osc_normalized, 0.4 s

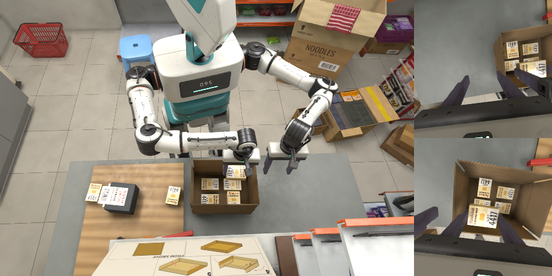R 455 39 193, 6 -3 -100, -30 -95 1, 79. L 506 187 231, 13 -4 -99, -29 -96 0, 80. Base. Camera 733 -180 1124, -44 14 -89, 29 96 1

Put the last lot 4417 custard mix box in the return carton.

[0.008, 0.021, -0.576, -0.001, -0.002, 0.004, -0.20, 0.000, 0.000, 0.000, 0.000, 0.000, 0.000, -0.25, 0.000, 0.000, 0.000]
